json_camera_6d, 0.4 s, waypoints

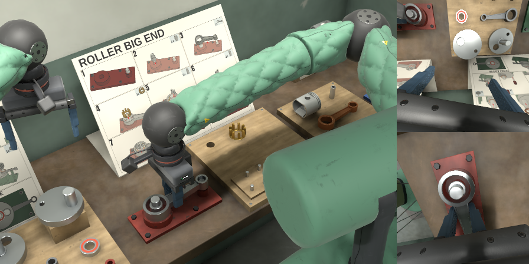R -54 142 1135, 5 76 65, -57 -51 64, 25. L -305 8 1027, 0 76 66, -94 22 -25, 110. Camera 1743, -5 -76 -65
{"right": {"position": [-0.054, 0.142, 1.135], "rotation": [-0.821, 0.402, -0.405, -0.569, -0.515, 0.642], "gripper": 0.025}, "left": {"position": [-0.305, 0.008, 1.027], "rotation": [0.332, 0.618, -0.712, -0.943, 0.218, -0.250], "gripper": 0.110}}

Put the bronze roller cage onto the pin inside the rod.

{"right": {"position": [-0.054, 0.143, 1.135], "rotation": [-0.820, 0.403, -0.405, -0.569, -0.515, 0.641], "gripper": 0.040}, "left": {"position": [-0.306, 0.009, 1.026], "rotation": [0.331, 0.616, -0.715, -0.944, 0.217, -0.249], "gripper": 0.110}}
